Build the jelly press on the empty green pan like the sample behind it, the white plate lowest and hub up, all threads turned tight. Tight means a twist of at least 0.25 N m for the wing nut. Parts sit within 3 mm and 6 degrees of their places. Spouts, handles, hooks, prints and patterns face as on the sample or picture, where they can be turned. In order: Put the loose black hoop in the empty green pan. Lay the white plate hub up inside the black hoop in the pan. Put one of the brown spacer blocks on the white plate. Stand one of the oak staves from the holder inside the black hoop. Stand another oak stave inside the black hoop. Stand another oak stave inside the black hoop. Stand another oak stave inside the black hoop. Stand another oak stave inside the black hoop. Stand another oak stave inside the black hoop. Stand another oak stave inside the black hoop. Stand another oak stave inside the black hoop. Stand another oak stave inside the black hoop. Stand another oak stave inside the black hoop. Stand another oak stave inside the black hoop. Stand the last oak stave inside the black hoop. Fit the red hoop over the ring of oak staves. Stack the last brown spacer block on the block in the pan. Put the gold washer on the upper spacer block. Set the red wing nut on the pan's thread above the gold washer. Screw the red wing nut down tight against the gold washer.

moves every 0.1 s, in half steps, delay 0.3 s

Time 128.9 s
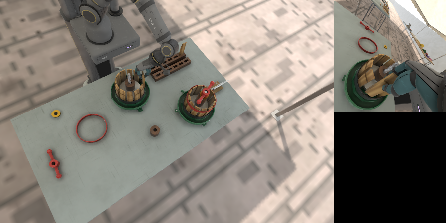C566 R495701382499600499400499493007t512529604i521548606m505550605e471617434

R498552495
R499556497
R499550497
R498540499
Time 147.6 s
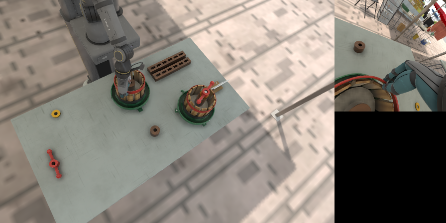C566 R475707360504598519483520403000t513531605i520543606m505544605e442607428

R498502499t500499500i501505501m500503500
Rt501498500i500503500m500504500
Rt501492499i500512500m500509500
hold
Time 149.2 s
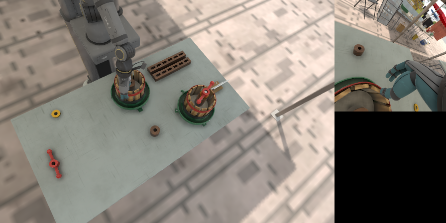C566 R481702354503598518482518403043t512512604i520567605m506567605e444608425

R607582407483498502500
R602588413481498501500
R590596423481496501500
R575596438483496502500
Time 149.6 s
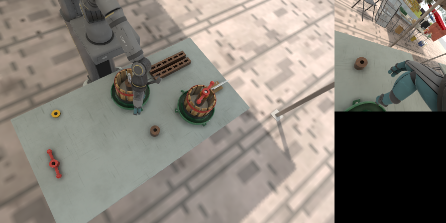C566 R497711340502599513480513403062t512502604i520577605m506577605e456622409

R552584457486496502500
R531564476488498501500
R513536489
hold
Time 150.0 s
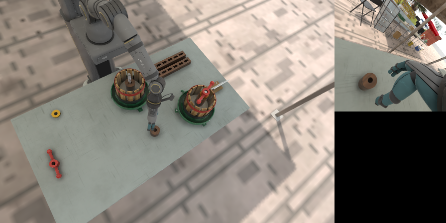C566 R513728327500600503482503402063t512501604i520577605m506577605e469640401

hold
R498500499
hold
hold
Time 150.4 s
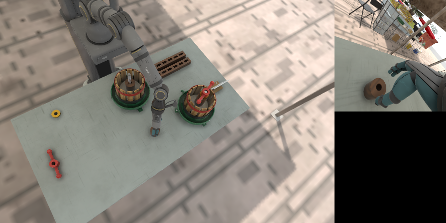C566 R515733325500600500483500402063t512501604i520577605m506577605e471644400

R498512499
R498526499
R498546499
R498558499t500504500i500497500m500497500
R497558501t500506500i500495500m500495500
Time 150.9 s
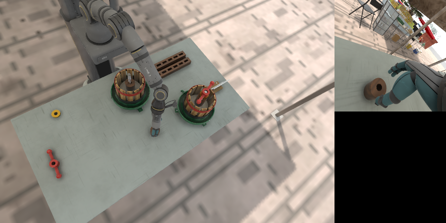C566 R515734325500600500483500402063t512501604i520577605m506577605e471645400

R497548501i500495500m500495500
R498528499t500505500i500495500m500495500
Rt500505500i500495500m500495500
R500504500t500505500i500495500m500495500
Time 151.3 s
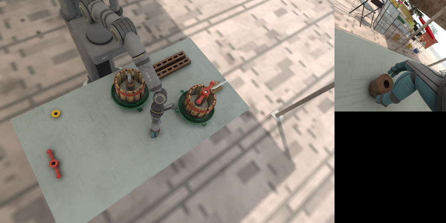C566 R514744325500600500483500402055t512506604i520573605m506573605e473651399

Rt500505500i500495500m500495500
Rt500499500i500498500m499500500
Rt501506500i500498500m500498500
Rt501513499i500495500m500495499
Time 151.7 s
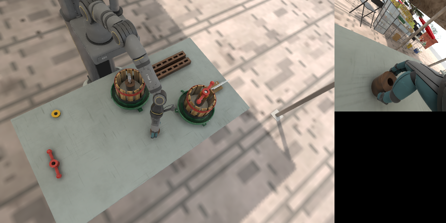C566 R514745325500600500483500402047t512509604i520568605m505569605e474653399

Rt501518497i499493499m500492498
R498490499t501516498i499492499
R498476499t501517497i499490498m500491498e490484497
R491452509500502500500i499490499
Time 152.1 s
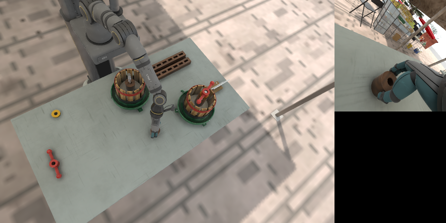C566 R514746325500600500483500402044t513511604i520568605m505568605e474652399

R479424527501506503500
R466398548501510503500
R454382566501512503500
R446372573502514501500
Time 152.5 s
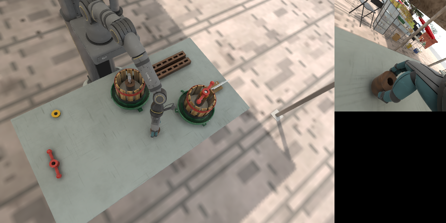C566 R513737327500600500481500402043t513511604i520567605m505567605e472647400

R443368574502514501500
R444366572502514501500
R442368576502512501500
R438374583502512501500
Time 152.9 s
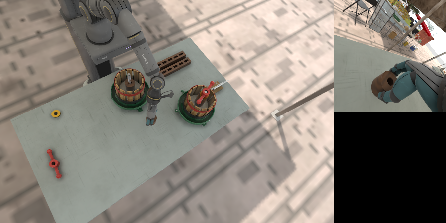C566 R505719338500600500475500403043t513511604i520567605m505567605e466626410

R436382593502512501500
R431394601502514501500
R429404610500514500500
R425418612500514500500
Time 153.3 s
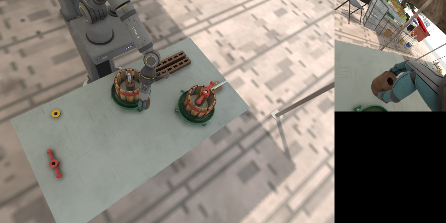C566 R496698351500600500468500405043t513511604i520567605m505567605e454611424

R427434609500512500500
R437458594502510501500
R455484569502508501500
R471500541
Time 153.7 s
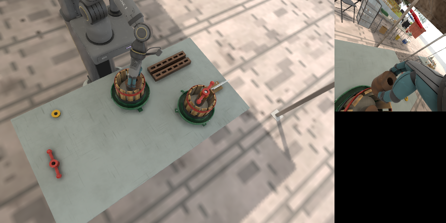C566 R484683369500600499461499408043t513511604i520567605m505567605e438604442

hold
hold
hold
hold
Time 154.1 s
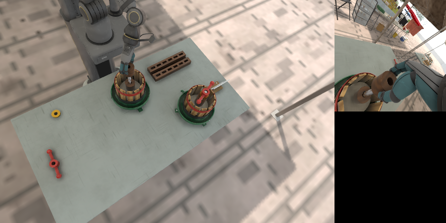C566 R478681379500600499458500409043t513511604i520567605m505567605e431603450

R502512501504500500500
R501524503
R501538503504500500500
R501544503
R500554500
